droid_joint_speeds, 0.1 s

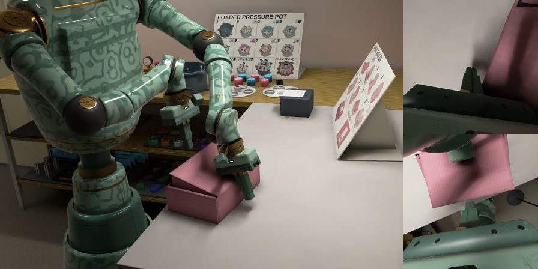R joints 63 13 -82 107 93 -122 130, 381 0 925, 17 -1 -99, 0 -100 1, 0. L joints 76 -4 -113 50 85 -61 -3, 568 -3 816, 33 0 -94, -94 -2 -33, 0. Torso joints 382. Base. Camera 1154 -1006 1480, -54 75 -38, 83 55 -8

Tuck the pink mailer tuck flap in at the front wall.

[-0.22, -0.04, 0.07, -0.38, -0.42, 0.30, -0.51, 1.00, 0.00, 0.00, 0.00, 0.01, 0.00, 0.00, 0.00, 0.95, 0.000, 0.000, 0.000, 0.00]
